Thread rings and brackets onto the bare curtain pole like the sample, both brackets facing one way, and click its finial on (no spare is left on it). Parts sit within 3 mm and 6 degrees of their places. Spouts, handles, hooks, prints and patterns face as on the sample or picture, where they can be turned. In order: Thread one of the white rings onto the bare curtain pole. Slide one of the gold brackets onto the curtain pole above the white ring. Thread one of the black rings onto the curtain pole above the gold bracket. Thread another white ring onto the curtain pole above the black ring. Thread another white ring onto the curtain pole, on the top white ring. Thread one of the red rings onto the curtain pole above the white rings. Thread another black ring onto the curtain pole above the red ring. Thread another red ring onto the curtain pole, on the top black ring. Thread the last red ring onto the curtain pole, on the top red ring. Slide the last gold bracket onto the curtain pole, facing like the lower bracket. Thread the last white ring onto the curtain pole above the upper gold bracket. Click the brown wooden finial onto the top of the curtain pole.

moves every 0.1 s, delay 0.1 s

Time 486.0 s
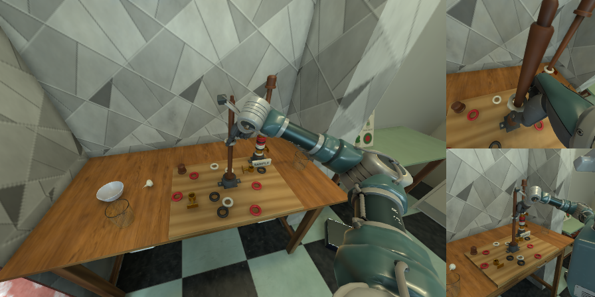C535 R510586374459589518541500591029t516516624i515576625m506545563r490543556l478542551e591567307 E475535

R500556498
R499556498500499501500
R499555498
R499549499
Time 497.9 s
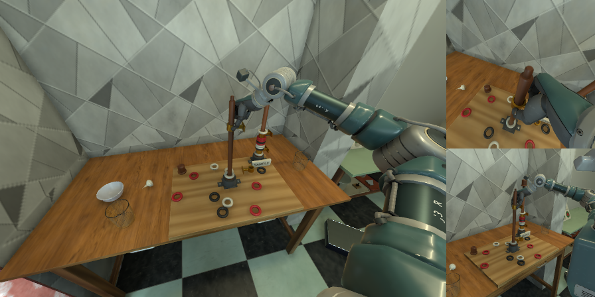C535 R510567375456589490477500597017t514524624i515567625m507545562r490543556l478541551e596545302 E475535

R499557498
R500557499
R500556499
R500556498e499510502
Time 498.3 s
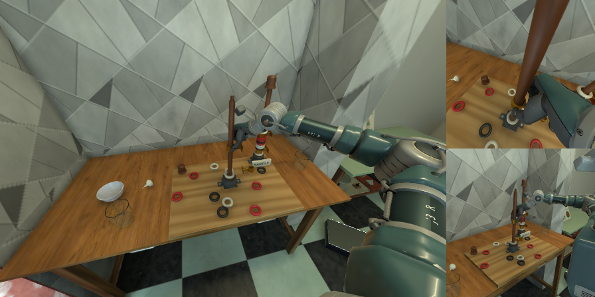C535 R510594376456589490477500597017t514524624i515567625m507545562r490543556l478541551e598553301 E475535

R499555498500500500500e497509504
R499550498e496509505
R499543498e494508506
R500530499500500500500
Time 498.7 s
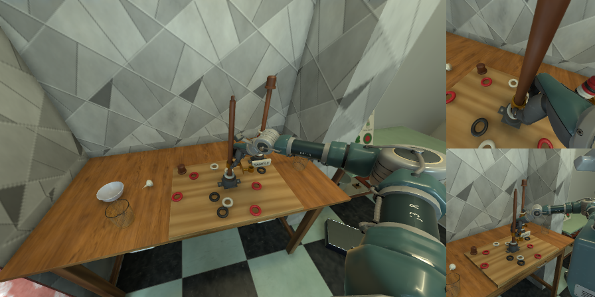C535 R510615375456589490477500597017t514524624i515567625m507545562r490543556l478541551e597556302 E475535

R500518499
R500509498
R499504498
hold
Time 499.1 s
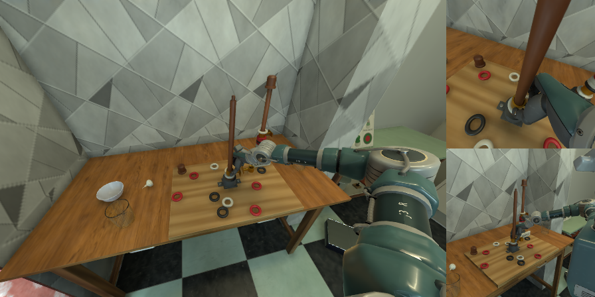C535 R510624375456589490477500597017t514524624i515567625m507545562r490543556l478541551e596557303 E475535

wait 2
Rt501511498i502489497
R500499499t500504499i500496499
Rt500499500i500501500
Rt500499500i500501500
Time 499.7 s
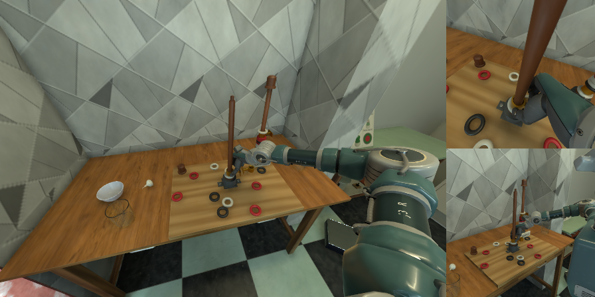C535 R510624376456589490477500597019t514523624i515569625m507545562r490543556l478541551e596558304 E475535

R499499498t500498500i500502500
Rt500498500i500502500
Rt500494500i500507500m500499502r500499501l500499501
R500498498t500489500i500512500m500499506r500499502l500499504
R502491499t500485500i500515500m500499508r500498506l500499503
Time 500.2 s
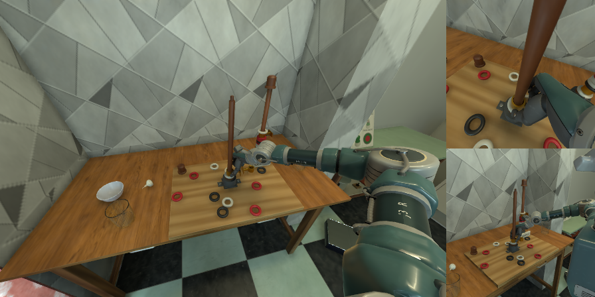C535 R510624376456589490477500597028t514517624i515576625m507544565r490542557l478541552e596558303 E475535

R505483499500501500500t500489500m500499507r500499504l501499506
R511477495500507500500i500506500m500500506r500497504
R517475489501514500500t501498500r500498504l501499504
R519478481500518500500l500500502
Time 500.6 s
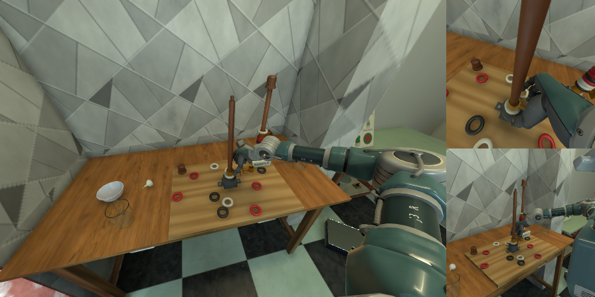C536 R515616374455589494487500599044t514506624i515587625m507543573r490539562l479539558e601557298 E475535

R516483474500519500500
R506492467500519499500m500500501r500501501l500500501
R494500462500519499500r500501501
R480510463500520500500r500501501
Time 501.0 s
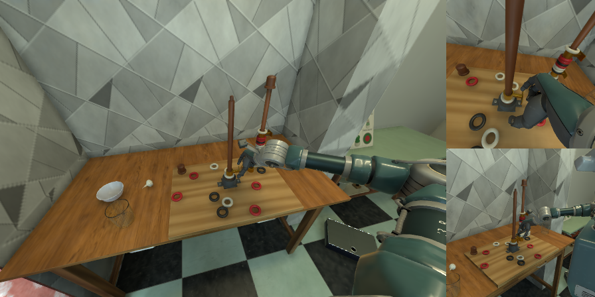C535 R519612364456590505512500599044t515506624i515587625m507544574r490539564l478539559e606557292 E475535

R468519467500520500500r500501501
R462526476500519500500e460500543
R460530484500519500500r500500501e451502549
R463531491499519500500
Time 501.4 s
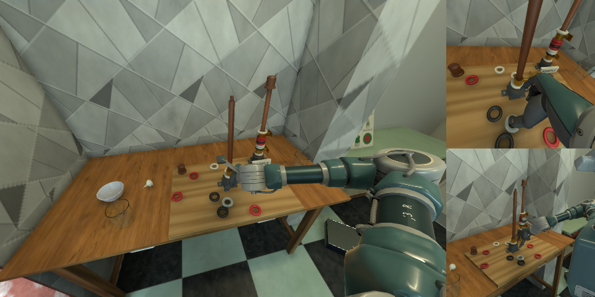C535 R504622352460590519542499591044t515506624i515587625m507544574r490540566l478539560e591558308 E475535

R468532495499519500500
R475528499500518500500
R481525501500515500500
R488518501500510500500
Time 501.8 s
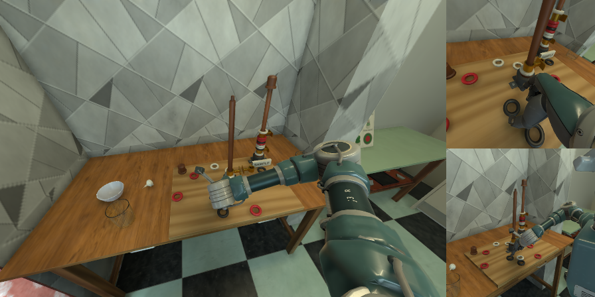C535 R494634352466590528564500577044t515506624i515587625m507544574r490540566l479539560e571565320 E475535

R494513499500506500500
R498507499500504500500
R499503499
hold
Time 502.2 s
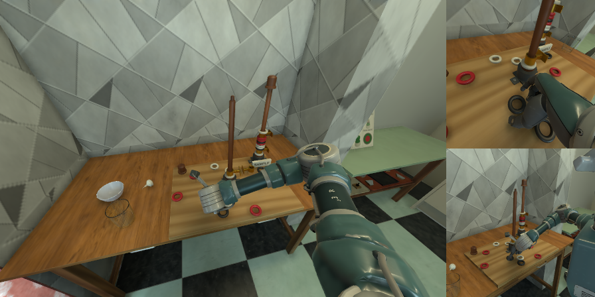C535 R492638353468590530569500573044t515506624i515587625m507544574r490540566l479539560e566567322 E475535

hold
hold
R506492495500499500500t500506500i501495500
R514484493500498500500
R524474494500496500500i500495500
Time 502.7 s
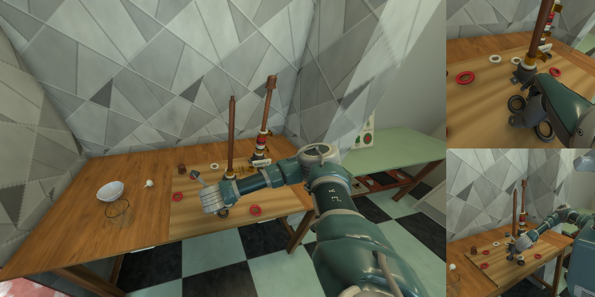C536 R494636351468590530568500573041t515508624i515584625m507544574r490540566l479539560e570566320 E475535

R531468498500494500500i500497500
R535464505501492500500t500507500i500493500m500500498r500500498l500500498
R534464513501491500500t500501500i500498500m499500500r499500500l501500500
R530465522500490500500i500501500
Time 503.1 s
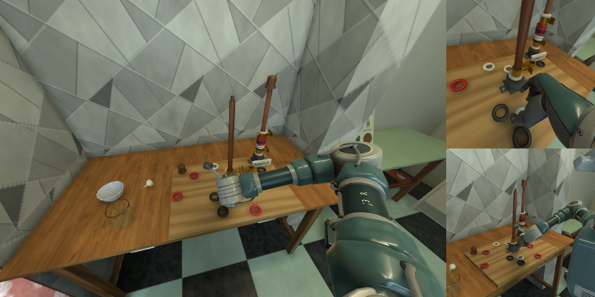C535 R505625352465590527562500578034t515513624i515580625m507544574r490540566l478539560e584560313 E475535

R523469529500489500500m500500501r500500501l500500501
R512483537501490500500
R500499541501492500500e498497502
R491516534500495500500e488500512
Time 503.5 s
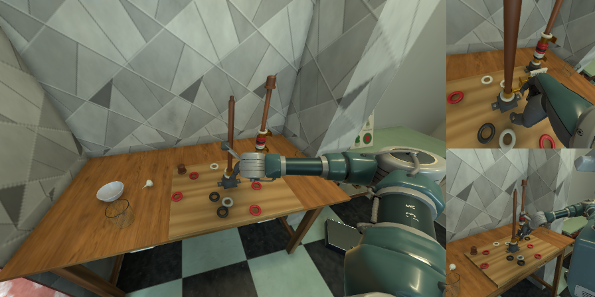C535 R514614366461589522548500587034t515513624i515580625m506544574r490540566l478539560e596557304 E475535

R487525521e484504515
R489525509501499500500e488506511
R493518503e492504507
R497509499
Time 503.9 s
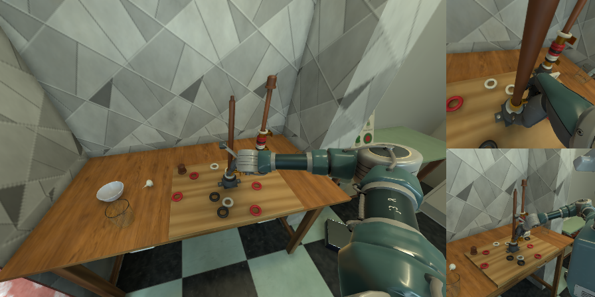C536 R511622374460589520545500589035t515513624i515581625m506544574r490540566l478539560e591558307 E475535

R498503498
hold
hold
Rt500503500i500497500
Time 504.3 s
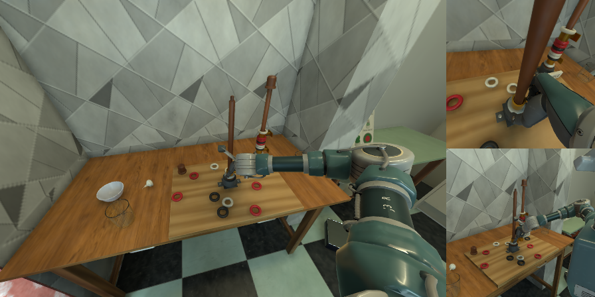C535 R510624375460589521545500589035t515513624i515580625m506544574r490540566l478539560e590558309 E475535

Rt500506500i500495500
hold
Rt500505500i500495500
Rt500503500i500495500
Rt500503500i500495500
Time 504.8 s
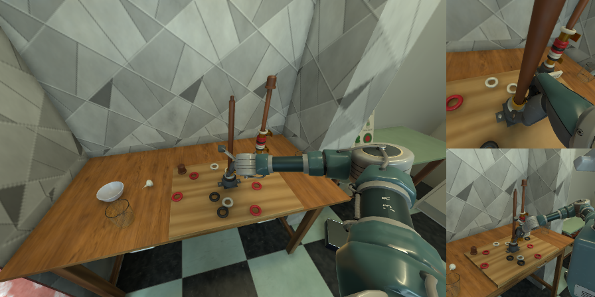C535 R510624375460589521545500589026t515519624i515575625m506544574r490540566l478539560e590558309 E475535

Rt500503500i500495500
Rt500504500i500495500
Ri500495500
Rt500504500i499500500
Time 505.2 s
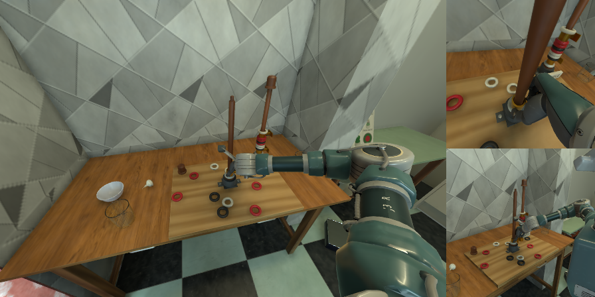C535 R510624375460589521545500589020t516522624i515570626m506544574r490540566l478539560e590558309 E475535

Rt500502500i500497500
Rt500507499i501492498m500500498r500500498l501500498
Rt500511497i502485496m500500497r500500497
Rt500513497i502485496m500500497l501500497
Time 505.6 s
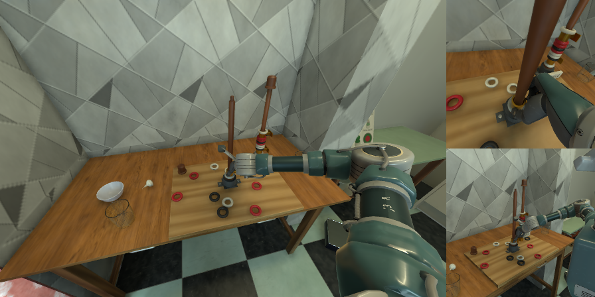C535 R510624375460589521545500589017t515524624i515568625m506544573r490540564l479539558e590558309 E475535

Rt501514497i502485496m500500497r500500497l501500497
Rm500500497r500500497
Rm500500497r500500497l500500498
Rm500500497r500500497l500500498
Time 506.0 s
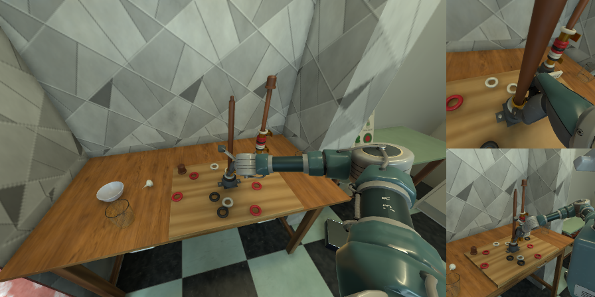C535 R510624375460589521545500589017t515524624i515568625m507544568r490540560l479539555e590558309 E475535

hold
Rm500500497r500501497l500501498
hold
Rm500500497l500501498
R500498499
R500498499500497500500m500501498r499501499l500501499
R500498499500495500500
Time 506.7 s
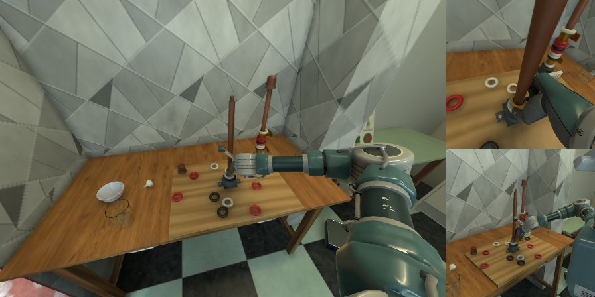C535 R510624375460589521545500589017t515524624i515568625m507544564r491541557l479540552e590558309 E475535

R500499499500493500500
R500499499500493500500r500501499l500501499
R500500499
R500501499
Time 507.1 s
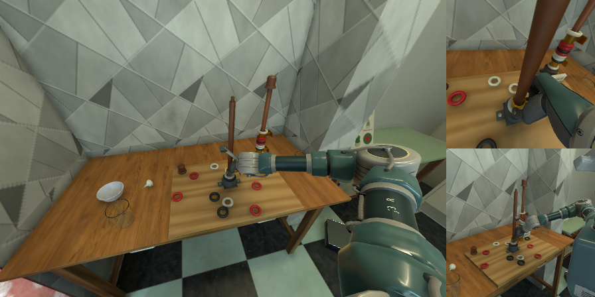C535 R510624375458589516536500593017t515524624i515568625m507545563r490542556l478542551e592558307 E475535

hold
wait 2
Rt501507499i501493499
R499498498t500499500i500499500
Ri500501500
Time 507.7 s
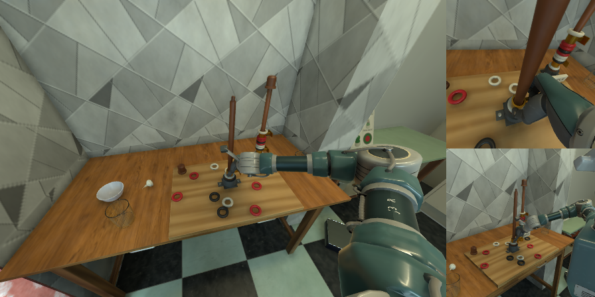C535 R510624375458589516536500593017t515524624i515568625m507545563r490542556l478542551e592558307 E475535

Rt500498500i500501500
R500499499t500498500i500502500
Rt500497500i500502500
Rt500492500i500509500m500499504r500500503l501498502
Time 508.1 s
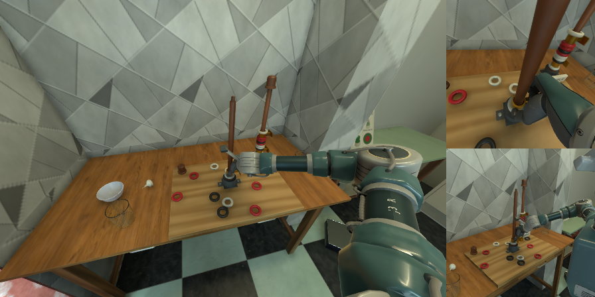C535 R510624375458589516536500593021t515522624i515570626m507545563r490542556l478542551e592558307 E475535

R500498499t500487500i500514500m500498507r500499503l500499503
R502492498t500487500i500515500m500498508r500498507l501498506
R505483495m500500506l500499504
R509473487500505500500m500501504r500500504
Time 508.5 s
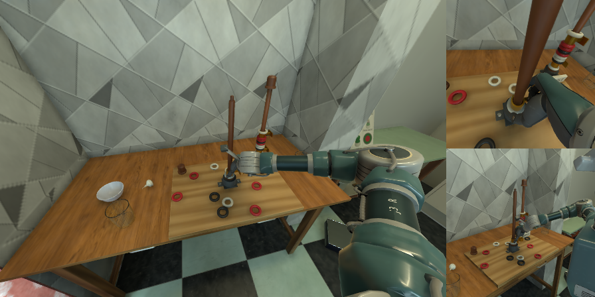C535 R511623375458589516536500593038t515510624i515583626m507543569r490541560l478541554e593558306 E475535

R511468477500510500500m500501503r500501503l500500502
R506482464500513500500r500500502
R497502455500513499500r500500502
R483522458499512499500l500500501
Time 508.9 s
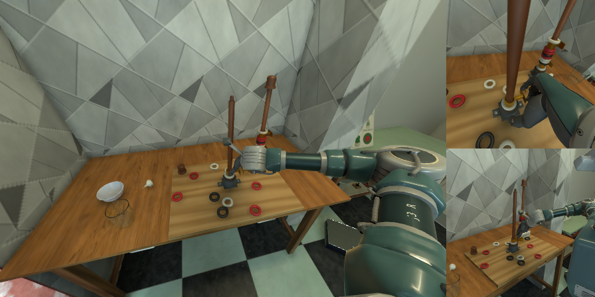C535 R514613364461589522549500587045t515506624i515587626m507544574r490540565l478540558e596557303 E475535

R471532467499510500500r500500501e467506528
R463536479499508500500e454508536
R460535489500508500500l501500501e449514533
R464532495500507499500e452517527
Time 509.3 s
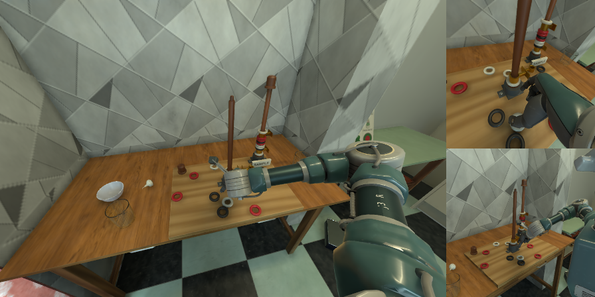C535 R504624353464590526560500580045t515506624i515587626m507544574r490540566l478540559e584559313 E475535

R472527498500506500500
R483520500500505500500l500499501
R491513500500504500500
R496507500
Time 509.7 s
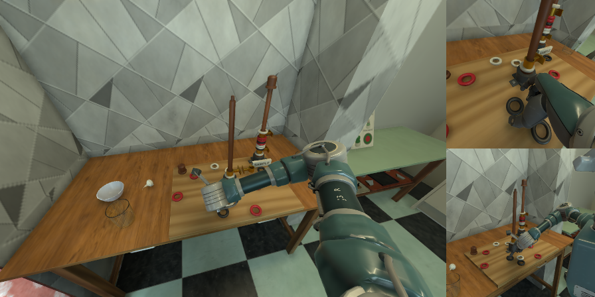C535 R493637352468590530568500574045t515506624i515587626m507544574r490540566l479539560e567566322 E475535

R498504499500501500500
R500501499
hold
hold
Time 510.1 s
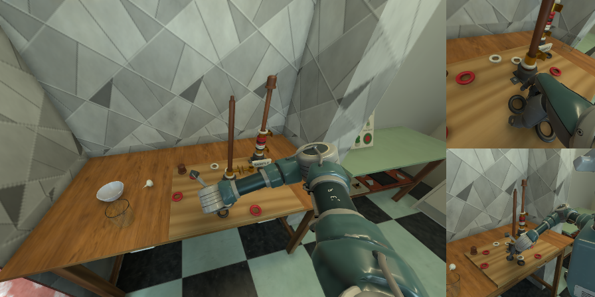C535 R492639353468590530569500573045t515506624i515587626m507544574r490540566l478539560e566567322 E475535

hold
R500506499t500505500i500496500
R500512499
R500512498i500496500
R500508498t500499500i500501500
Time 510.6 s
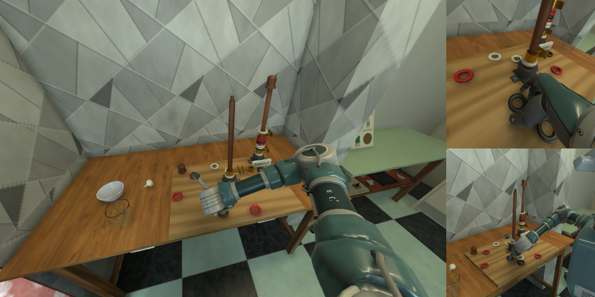C535 R492642353468590530569500573039t515510624i515584626m507544574r490540566l478539560e565568322 E475535

Rt500504500i500496500r500500499l500500499
R500503499t500508500i500491500m500500497r500500497l501500497
Rt500511499i500488499
Rt500512499m500500497r500500497l501501497
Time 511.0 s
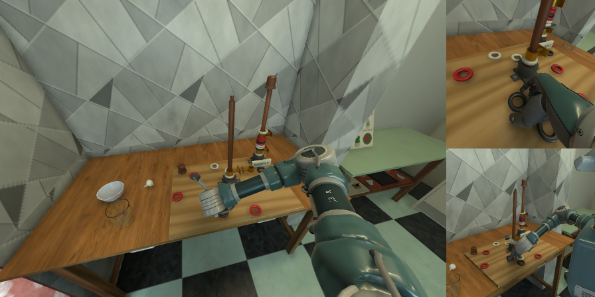C535 R492643353468590530568500573036t516512624i515582626m507544573r490540564l479539558e565569322 E475535

Rt500512499i501488499m500500497r500500497l501501497
Rt499507499i500491499m500500497
Ri500492499m500500497r500500497l500500498
R499501498i500492499m500500497r500500497l500500498
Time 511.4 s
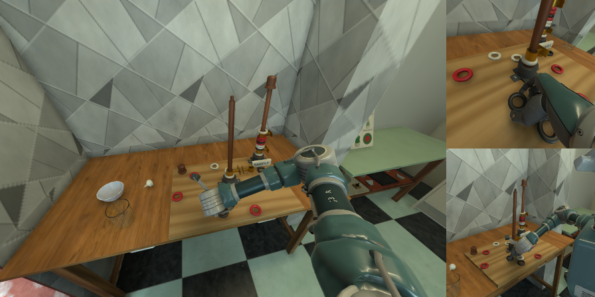C535 R492643353468590531569500573029t516517624i516578625m507544569r490540561l479540555e565569322 E475535

R499500498t499508499i500491499m500500497l500500498
Rm500500497r500501498l500501498
Ri501490499m500500497r500501498l500501498
hold
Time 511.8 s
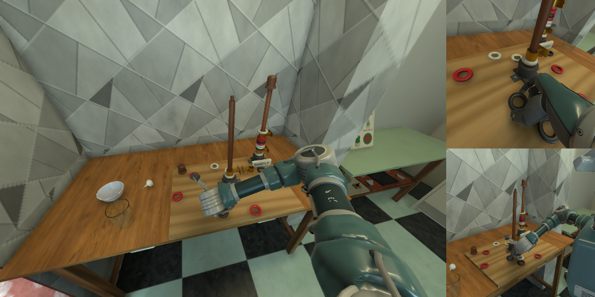C535 R492642353468590530569500573028t516518624i515578625m507544564r491541557l479541552e565569322 E475535

R500500498
R500499498m500501499r499501499l500501499
R500496499
R500487500500499500500
R500475502500498500500r500502499
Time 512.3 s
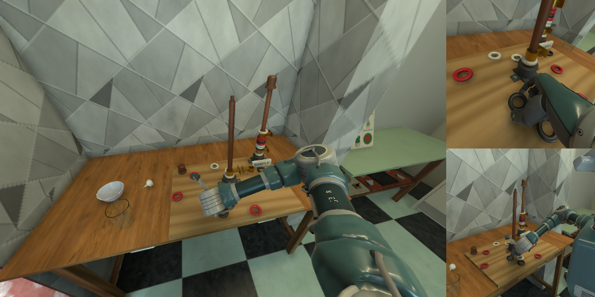C535 R492642353468590530569500573029t515517624i515577625m507545563r490542556l478542551e565569322 E475535

R502461504500497500500
R504450506500496500500
R507446504500495500500
R510446502500495500500t501509499e524473488
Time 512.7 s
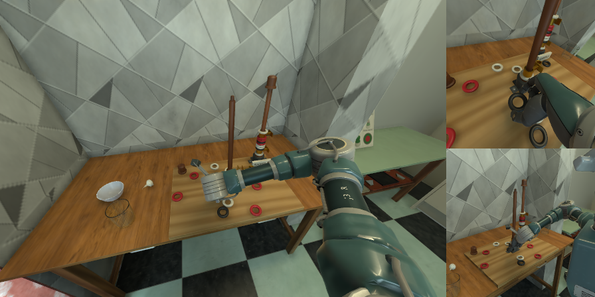C535 R494624355466590528565500576029t515517624i515577625m507545563r490543556l478542551e571562320 E475535

R514446498501495499500
R515446495501495499500
R516448492500495500500
R516448492500496500500
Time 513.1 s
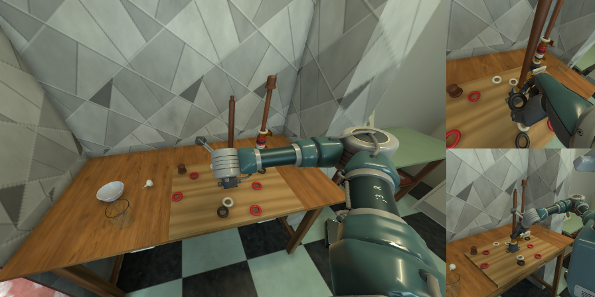C535 R500599353464590525558500581029t516517624i515577625m507545563r490543556l478542551e584550313 E475535

R516447492500496500500
R515447493500496500500
R515447493500496499500
R514447495500497499500e513486486
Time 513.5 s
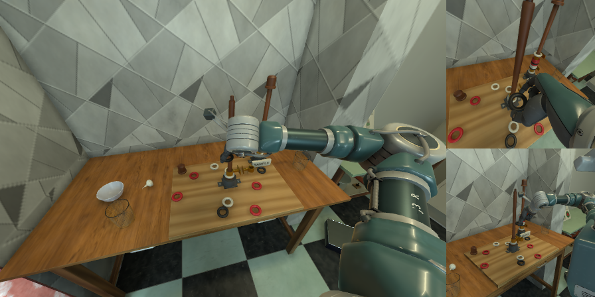C535 R507577351463590523553500585029t516517624i515577625m507545563r490543556l478542551e592545306 E475535

R512446498500497500500
R511446501500496500500
R509447505500496500500
R507447510500497500500
